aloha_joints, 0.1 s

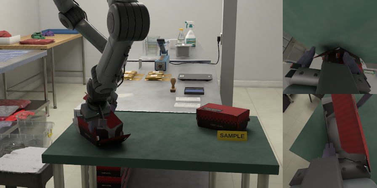R joints -15 47 -71 104 2 -22 -10, 75 -93 73, 14 53 -83, 99 -10 10, 1. L joints 34 20 -88 64 -67 -4 150, 194 83 44, -56 -26 -79, 42 -91 0, 94. Torso joints 661. Base. Camera -600 -1349 551, 56 79 -24, 81 -58 -1
[0.585, 0.350, -1.529, 1.114, -1.162, -0.075, 2.614, 1.00, -0.266, 0.825, -1.232, 1.822, 0.028, -0.381, -0.174, 0.01, 0.661, 0.000, 0.000, 0.000]

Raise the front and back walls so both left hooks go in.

[0.585, 0.339, -1.529, 1.109, -1.163, -0.080, 2.619, 1.00, -0.268, 0.822, -1.232, 1.817, 0.033, -0.379, -0.173, 0.00, 0.661, 0.000, 0.000, 0.000]
